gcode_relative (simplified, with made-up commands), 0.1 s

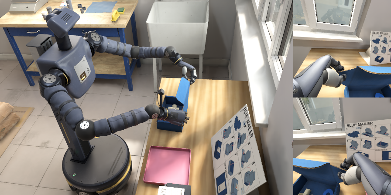R 704 -73 948, 2 67 -74, 100 -3 0, 0, tips 16 41 123, 21 55 125, 4 56 125, -13 55 122, -28 55 109. L 689 210 947, 19 -66 -72, -96 -28 -1, 0, tips 15 -41 123, 21 -55 124, 4 -56 125, -13 -54 123, -27 -54 109. Base. Camera 927 -1061 1961, -29 70 -65, 95 31 -9

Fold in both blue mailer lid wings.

T1 G91 G1 X-2.2 Y0.1 Z-0.5 A0.7 B0.1 C-4.4 S0.0
T2 G91 G1 X-2.4 Y-0.4 Z0.1 A-1.0 B-0.4 C4.3 S0.0
